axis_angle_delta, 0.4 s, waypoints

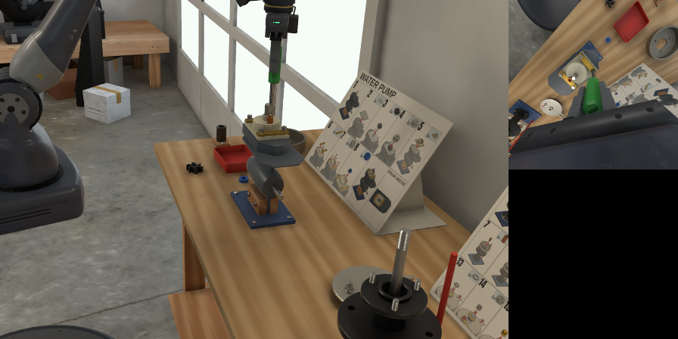R 602 -135 346, -1 0 -100, 57 82 -1, 25. Base. Camera -101 -1210 700, 47 77 -43, 86 -51 4

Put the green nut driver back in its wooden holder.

position: 0.6 3.4 1.2; rotation: -0.01 0.01 -1.00 20.1; gripper: 0.0
base: 0.0 0.0 0.0
